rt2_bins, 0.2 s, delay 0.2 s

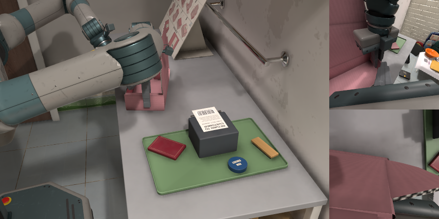R 566 0 773, 0 0 -100, -37 -93 0, 12. L 519 32 836, 32 -76 -57, -81 -53 25, 0. Base. Camera 364 -959 1412, 22 79 -57, 96 -29 -4

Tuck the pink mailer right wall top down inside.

0 128 128 128 128 128 128 238 127 128 118 128 128 128 255 128 128 128
